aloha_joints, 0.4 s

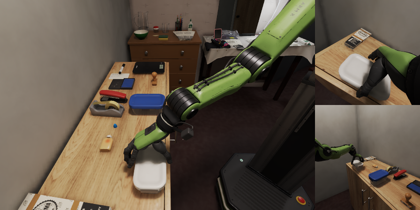R joints 28 15 61 -55 41, 641 -328 869, 11 15 -98, 77 -64 -2, 96, tips 15 -18 120, 21 107 123, 4 112 122, -12 112 119. Torso joints 820. Camera 795 -100 1327, -51 -58 -64, -74 67 -3
[0.488, 0.268, 1.072, -0.960, 0.709, 1.00, 0.015, -0.018, 0.120, 0.021, 0.107, 0.123, 0.004, 0.112, 0.122, -0.012, 0.112, 0.119, 0.820]

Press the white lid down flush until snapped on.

[0.483, 0.282, 1.210, -1.096, 0.712, 1.00, 0.015, -0.019, 0.120, 0.021, 0.112, 0.121, 0.004, 0.112, 0.122, -0.012, 0.112, 0.119, 0.820]
